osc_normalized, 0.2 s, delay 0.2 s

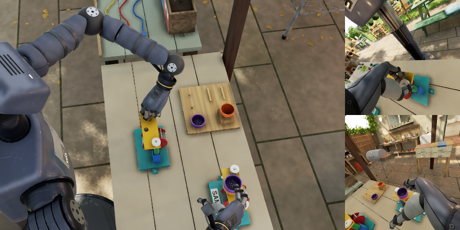R 501 -263 302, 7 76 -64, 100 -9 0, 96, tips 15 -12 123, 21 106 124, 4 106 125, -13 107 122, -28 104 102. L 454 153 174, 0 0 -100, 90 44 0, 14, tips 32 -33 123, 24 -64 126, 3 -60 124, -10 -43 56, -22 -42 51. Base. Camera 189 -553 1403, 23 46 -86, 91 -41 2

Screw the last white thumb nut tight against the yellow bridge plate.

[0.000, 0.000, 0.000, 0.000, 0.000, 0.000, -1.00, 0.000, 0.000, 0.000, 0.000, 0.000, 0.000, 0.000, 0.000, 0.000, 0.000, 0.000, 0.000, 0.000, 0.000, 0.000, 0.000, 0.000, 0.000, 0.000, 0.000, 0.000, 0.33, -0.043, 0.053, 0.012, -0.001, -0.026, 0.006, 0.006, -0.047, 0.008, 0.001, 0.008, 0.014, -0.003, 0.006, 0.025, 0.000, 0.000, 0.000]
